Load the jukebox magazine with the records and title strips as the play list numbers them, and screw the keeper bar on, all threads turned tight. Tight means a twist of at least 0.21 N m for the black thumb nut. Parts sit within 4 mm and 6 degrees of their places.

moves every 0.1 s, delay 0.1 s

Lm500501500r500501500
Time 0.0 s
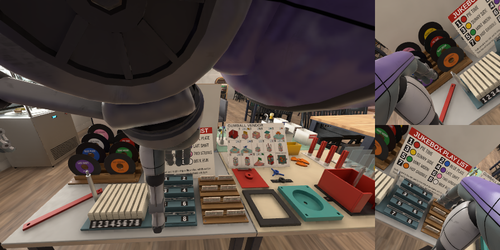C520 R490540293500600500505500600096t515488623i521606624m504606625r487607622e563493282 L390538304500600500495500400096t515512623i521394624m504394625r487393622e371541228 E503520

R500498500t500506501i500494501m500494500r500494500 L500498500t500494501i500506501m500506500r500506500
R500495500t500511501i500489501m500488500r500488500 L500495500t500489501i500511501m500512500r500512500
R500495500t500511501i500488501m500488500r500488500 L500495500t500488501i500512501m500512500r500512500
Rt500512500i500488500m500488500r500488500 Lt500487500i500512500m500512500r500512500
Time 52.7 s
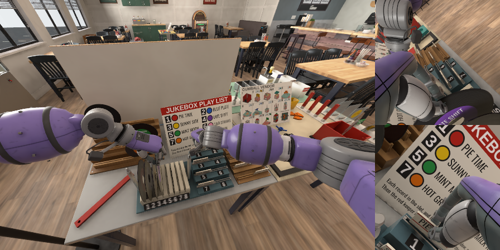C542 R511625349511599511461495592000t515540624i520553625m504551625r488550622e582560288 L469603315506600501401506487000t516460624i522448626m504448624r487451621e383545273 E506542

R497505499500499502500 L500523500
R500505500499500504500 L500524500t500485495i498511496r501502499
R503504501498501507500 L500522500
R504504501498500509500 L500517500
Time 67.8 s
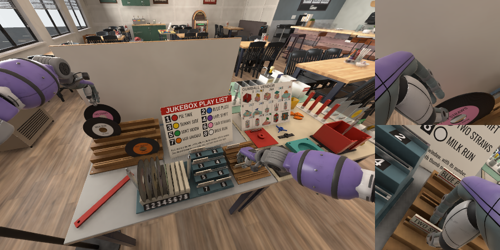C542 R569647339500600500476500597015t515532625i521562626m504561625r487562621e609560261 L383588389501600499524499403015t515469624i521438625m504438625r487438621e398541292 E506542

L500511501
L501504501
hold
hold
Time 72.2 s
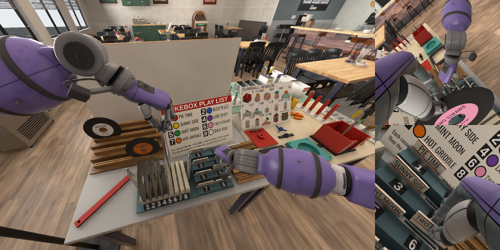C542 R538636332513599506463499593000t515540624i520554626m504553624r488550622e602563269 L480569319505600501401505486000t516459624i522447625m504447625r488448621e390538284 E506542

L501551499500500499500e496516493
L500548500m501503498e497514494
L500546500e499515495
L500541500
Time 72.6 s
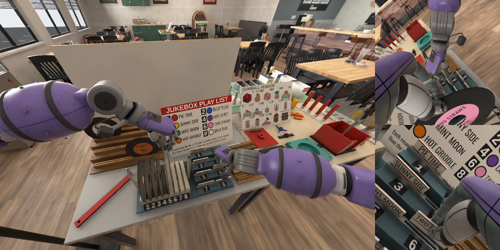C542 R538636332513599506463499593000t515540624i520554626m504553624r488550622e602563269 L481588319505600501401505486000t516459624i522447625m504447624r488448621e389544282 E506542

L500532500
L500517500
hold
hold
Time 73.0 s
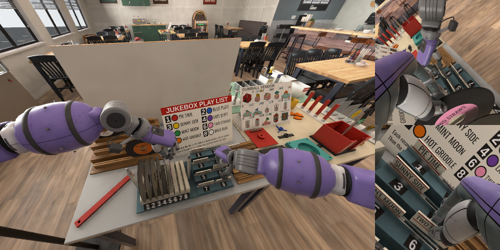C542 R538636332513599506463499593000t515540624i520554626m504553624r488550622e602563269 L481599319506600501401506486000t516459624i522447625m505447624r488448621e389549281 E506542

hold
hold
R501503500501499500500 L500500500
R501505499502497499500 L500501501500499501500
R501505499 L500501501500499502500
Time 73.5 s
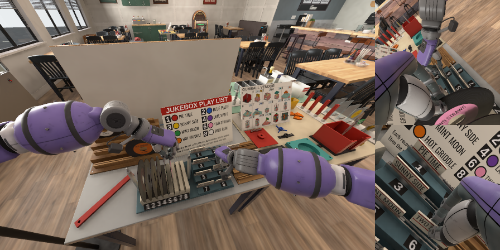C542 R538637332513599507462498593000t515540624i520554626m504553624r488550622e602563269 L481599319505600501401505486000t516459624i522447625m505447624r488448621e389549282 E506542

R500504500 L500501501500499502500
R499505500 L500504500
R498505499 L500507500
R497504499500500501500 L500509500
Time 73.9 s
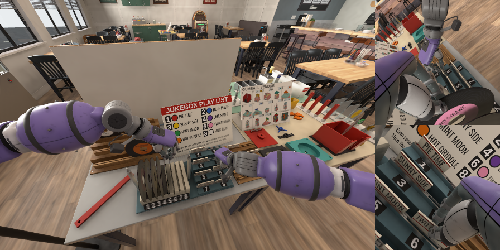C542 R538639332513599508461498592000t515540624i520554626m504553624r488550622e602565268 L481601319503600501401503484000t516459624i522447625m505447624r488448621e390549282 E506542

R497504500499500502500 L500511500
R500504500499500504500 L500517500
R503503500498500507500t499512495i500490496m500498500r500498499 L500523500
R504503501498500509500 L499524500
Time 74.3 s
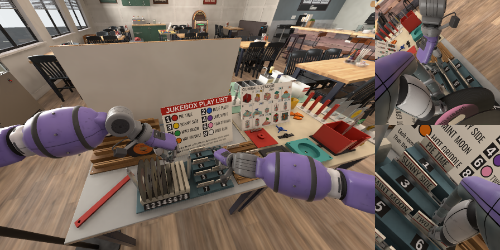C542 R537640332510599507461497592000t515540624i520554626m504553624r488550622e602565268 L481606319503600501401503484000t516459624i522447625m505447624r488448621e390551282 E506542

R504502501498500508500 L500522500
R502501500499500505500 L500517500
R501500501 L500511500
L500506499
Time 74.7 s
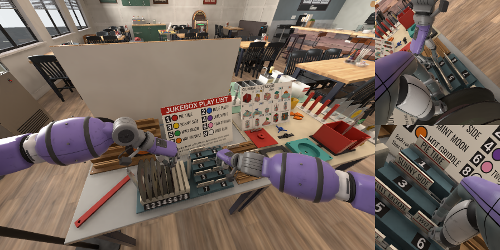C542 R538641332499600505461495592000t515540624i521554626m504552625r487550622e604564266 L480615319503600501401503484000t516459624i522447625m505447624r488448621e391555282 E506542

L500502500
hold
hold
hold
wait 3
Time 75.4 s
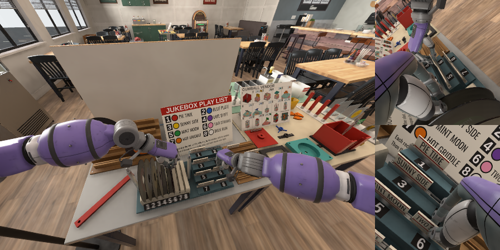C542 R538641332499600505461495592000t515540624i521554626m504552624r487550622e604564266 L480616319503600501401503484000t516459624i522447625m505447624r488448621e391556282 E506542

Rt500507498i500496499m500499500r500499500 Lt501493497i499505498m500501499r500501500
Rt500501500i500499500m500499500r500499500 Lt500499500i500501500m500501500r500501500
Rt500499500i500501500m500501500r500501500 Lt500501500i500499500m500499500r500499500
Rt500499500i500502500m500502500r500502500 Lt500501500i500498500m500498500r500498500
Rt500498500i500502500m500503500r500503500 Lt500502500i500498500m500497500r500497500
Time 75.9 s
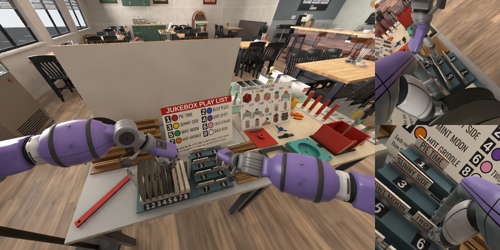C542 R538641332499600505461495592001t515537625i521555626m504552624r487550622e604564266 L480616319503600501401503484000t516461625i522445626m505446624r488448621e391556282 E506542

Rt500498499i500503499m500504500r500504500 Lt500502500i500497500m500497500r500497500
Rt500494500i500506500m500510501r500510500 Lt500507500i500494500m500494501r500492500
Rt500496500i500506500m500511502r500508500 Lt499506500
Ri500507500m500511502r500505500 Li499497500
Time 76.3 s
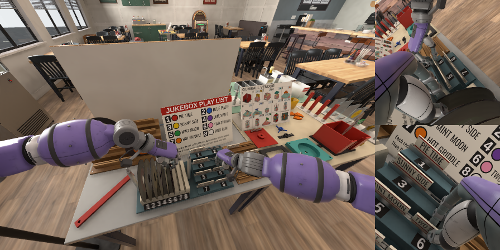C542 R538641332499600505461495592008t515533624i521557625m504555623r487557621e604564266 L480616319503600501401503484010t516465625i522440626m504441625r488441621e391556282 E506542

Rm500511503r500505501 Li499499500r500498500
Ri500506501
Rm500511504 Lm500499500
R499495502i500505502m500511504r500504501 L500494501
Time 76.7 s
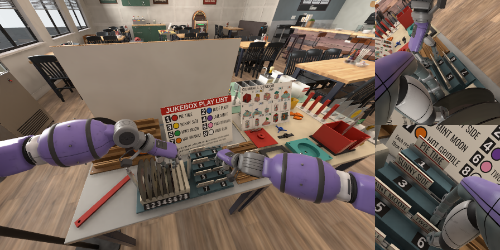C542 R538641332500600505462495592012t515532624i521560624m504559623r488561621e604564266 L480616319503600501401503484014t515467624i521438626m504439625r488438621e391556282 E506542

R499485503i500505502m500511505 L500483501t500502500
R503473505m500509504r500501500 L498468502t500501500e496484502
R509465504499501500500i500498500m500496500r500498500 L495454504e494478502
R521468510499502500500i500497499m500493498 L489455510499493500500
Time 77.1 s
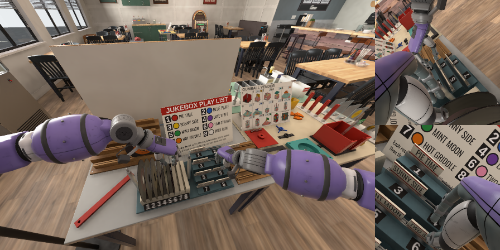C542 R539633332499600505462495592020t515532624i521565626m504570628r488564622e607559265 L480606319503600501401503484015t515469624i521438626m504438625r488438621e390550282 E506542

R535484517499503500500i500497499m500493498e510479496 L481472518499480500500
R544497523498503500500 L473491526499470501500
R547499526498504500500 L468499532499466501500
R547500525499504500500 L466502532499465500500
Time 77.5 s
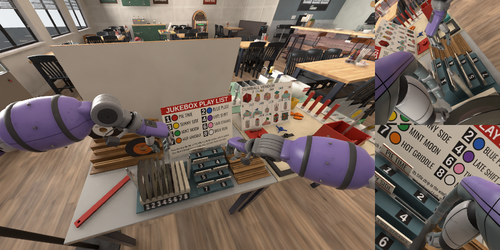C542 R554626340500600503466497594015t515532624i521562625m504562626r488562622e610551264 L471596328502600501411502454015t515469624i521438626m504438625r488438621e385545277 E506542

R547500523499504500500 L468502530500466500500
R547500523499504500500 L471502528500466501500
R547500525499504500500 L474502526500466501500
R543508523499504499500 L476502524500465501500
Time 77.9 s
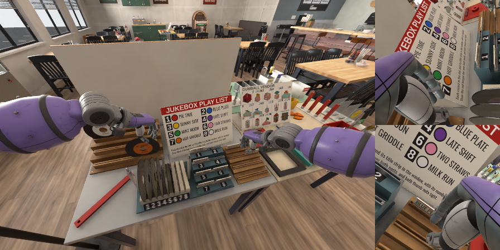C542 R575626350499600501471499596014t515532624i521562625m504562626r488562622e610549265 L457597341502600500445501416015t515469624i521438626m504438625r488438621e384545275 E506542

R535519519499503499500e489507514 L477502522500466501500
R524529512500502500500 L478502522500466501500
R511532505 L479504521500465501500e510503514
R503529501 L481510519499469501500
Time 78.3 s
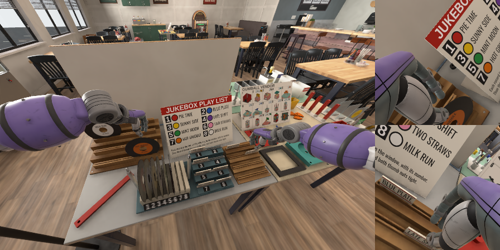C542 R588635357499600500475500597014t515532624i521562625m504562626r488562622e606554269 L448597350501600500493500400015t515469624i521438626m504438625r488438621e387547279 E506542

R500522500 L483518517500476501500
R500515500 L487529512500483501500
L494535505
L499534501
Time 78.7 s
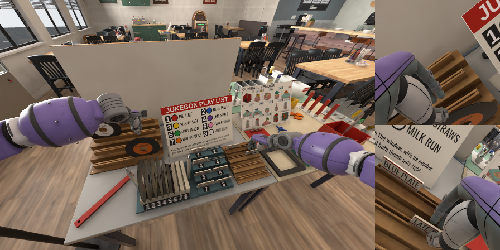C542 R588643357500600500475500597014t515532624i521562625m504562626r488562622e603558270 L441606356500600500525500403015t515469624i521438626m504438625r488438621e391552282 E506542

L500528499
L501517499500500500500
L501507500
L500502500
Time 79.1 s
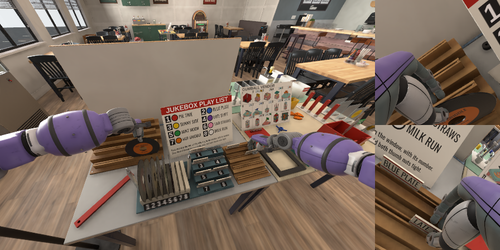C542 R588643357500600500475500597014t515532624i521562625m504562626r488562622e603558271 L441616356500600500525500403015t515469624i521438626m504438625r488438621e392555282 E506542

hold
hold
Rt500505500i500495500m500494499r500494500 Lt500494500i500506500m500505500r500505500
hold
Rt500505500i500495500m500494500r500494499 Lt500495500i500507500m500505500r500505500
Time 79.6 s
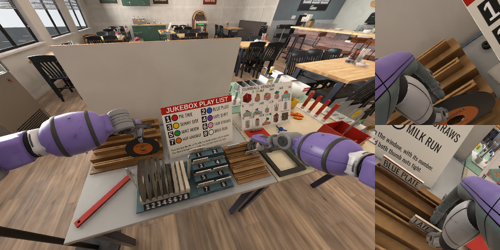C542 R588643357500600500475500597009t515535625i521559625m504558625r488559622e603558271 L441617356500600500525500403010t515466625i521441626m504441625r487441622e392555282 E506542

Rt500505500i500495500m500495500r500494499 Lt500495500i500507500m500505500r500505500
Rt500505500i500495500m500495500r500495500 Lt500495500m500505500r500505500
Rt499500500i500495500 Lt500495500m500505500r500505500
Rt500506498i500498499m500499499r500499499 Lt500496498i500505498m500500499r500507500
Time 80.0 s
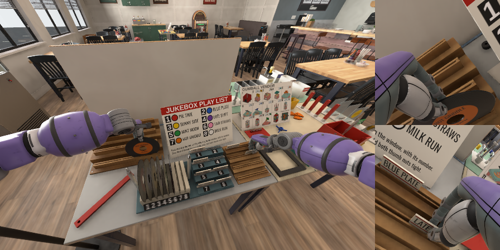C542 R588643357500600500475500597000t515538625i521554626m504553626r487553622e603558271 L441617356500600500525500403000t515462625i521447626m504447626r487447622e392555282 E506542

Rt501512495i499496497m500499498r500498499 Lt501490496i499507497m500500498r500504499
Rt502517494i499495497m500498498 Lt502484493i499509496m500502498
Rt501515494m500497498 Li499508497r501503499
R500495500i500494498m500496499r501497499 L500494500r501503499
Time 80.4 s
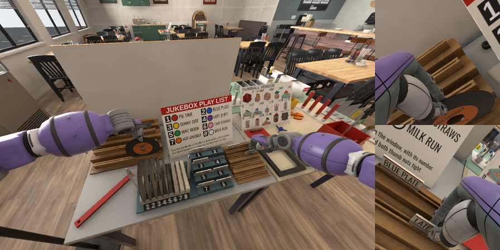C542 R588643357500600500475500597000t515539624i521553625m504553625r487553622e603558270 L441617356500600500525500403000t515461624i521449625m504447624r487449622e392555282 E506542

R500487500m500496498r501496498 L500484500
R500476500t502513495 L500472500r501504498
R500465500i499492497 L500462500e496483501
R494459498500500499500r500499500 L500452501e496480502
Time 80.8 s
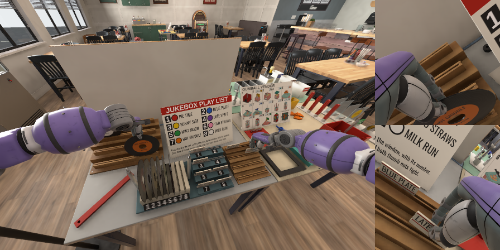C542 R588638357500600500475500597000t516540624i521554625m504553625r488551621e605555269 L441610356500600500525500403000t515461624i521449626m504448624r487449622e391553282 E506542

R483462495500499499500 L500445500e497480503
R468472491500498498500 L500439500e498479504
R455486488501497497500 L501437500e501478506
R447497486501497496500 L502438499
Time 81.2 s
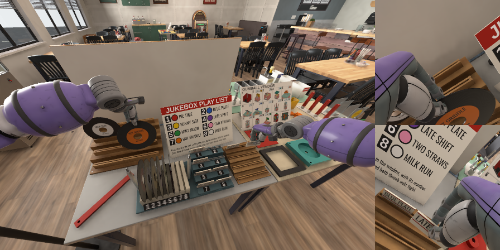C542 R581622355502600501474500597000t516540624i520554625m504552625r488551621e610546266 L441587356500600500525500403000t515460624i521448626m504448624r488450622e389544283 E506542

R445501486501496496500 L505440496
R446501486502496497500t500513495m501497499e490506512 L510452492500507500500
R445500485502496497500e487507515 L517470487500519500500
R447501486502496496500e484510517 L522489482500528500500
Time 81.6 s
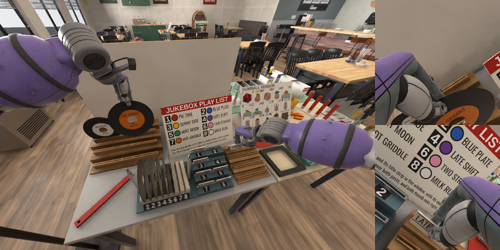C542 R555622348508600504468499595000t516540624i520554625m504553625r488551621e606548271 L444561354500600500517500401000t515460624i521448626m504448624r488450622e390535285 E506542

R446504486501496496500e479513519 L526496479501532499500t501486495i499510496m500502499r500501499
R458511489501497497500e481514516 L528500477501532499500
R479520494e487514508 L529501477501531499500
R493521497e493512502 L530502476500532499500
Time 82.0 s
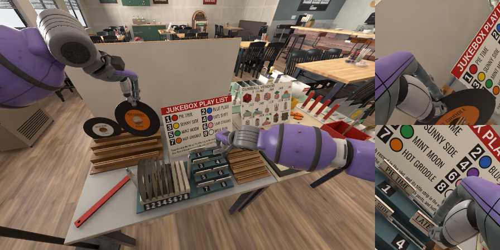C542 R536625343513599507463498593000t516540624i520554625m505553625r488551621e598554278 L456560345501600502471502404000t515460624i520448626m504448624r487450621e388536282 E506542

Re498504500 L530500477501531498500
L529501476501531498500
R500500500 L529501476500531499500
L530501476500532499500
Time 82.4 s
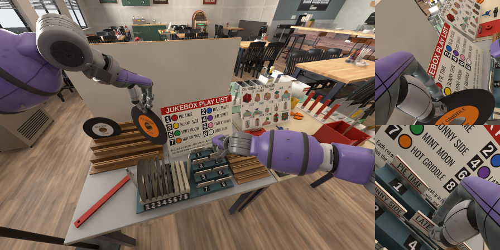C542 R535629343513599507463499593000t516540624i520554625m505553625r488551621e597556278 L468560334503600502431504427000t515460624i520448626m504448624r487450621e388537283 E506542

L530501477500532499500
L528502478501532499500e512504513
L524506481501531499500e512505513
L520517484500526499500e511510510
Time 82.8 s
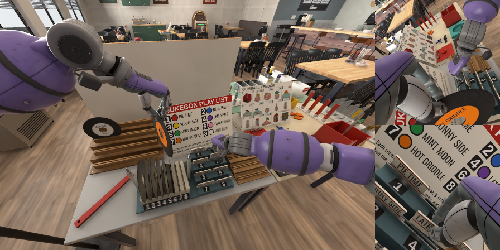C542 R535629343513599507463499593000t516540624i520554625m505553625r488551621e597556278 L479560326504600502408505461000t515460624i520448626m504448624r487450621e392539286 E506542

Rt500512496r500498499 L516533488500515499500e506516504
L511544492500506499500
L504549496
L501548499500500500500
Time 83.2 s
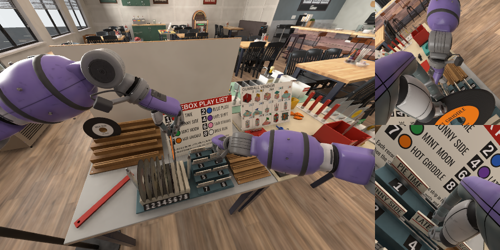C542 R535629343513599507463499593000t515540624i520554625m505552625r487550621e597556278 L486575320506600501401506486000t515460624i520448626m504448624r487450621e394547288 E506542

L500548500
L500544500
L499537499t500486495
L500523499
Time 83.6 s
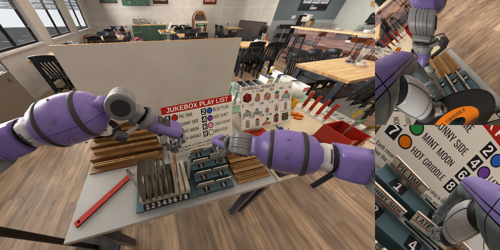C542 R535629343513599507463498593000t515540624i520554625m505552625r487550621e597556278 L486595320505600501401505486000t515460624i520448626m504448624r487450621e394555285 E506542

L500510500
hold
hold
hold
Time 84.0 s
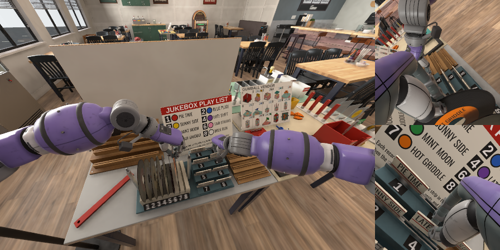C542 R535629343513599507463498593000t515540624i520554625m505552625r487550621e598556278 L486599320505600501401506486000t515460624i520448626m504448624r487450621e394556284 E506542

R501502499502498502500
R502504498504496503500 L501500500500499499500
R502505498 L501500499500499498500
R501504499501499501500 L501501499
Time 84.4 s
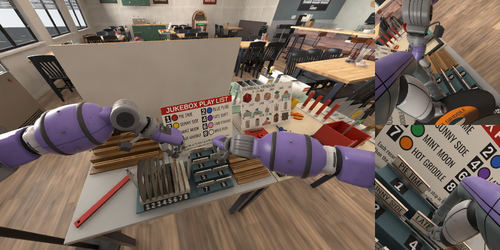C542 R535630343510599510460494592000t515540624i520554625m505552625r487550621e599557276 L487599320506600501401507485000t515460624i520448626m504448624r487450621e394556284 E506542

R499504500 L500504500
R499505500 L500507500
R497505500 L500510500
R497504499500500501500t499512495m500498499 L500512500
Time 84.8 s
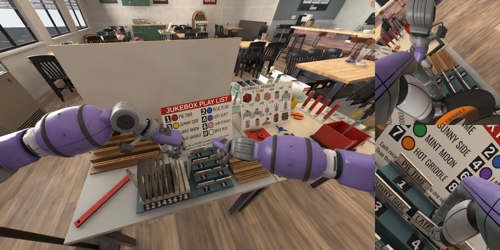C542 R535632343509599511460494591000t515540624i520554625m505552625r487550621e599558275 L487601320507600501401507485000t515460624i520448626m504448624r487450621e394557284 E506542

R500504499499500505500 L500517500501500500500e500503498
R503503500498500508500 L500522500
R504503501498500508500 L500524500
R504503501498500507500 L500522500
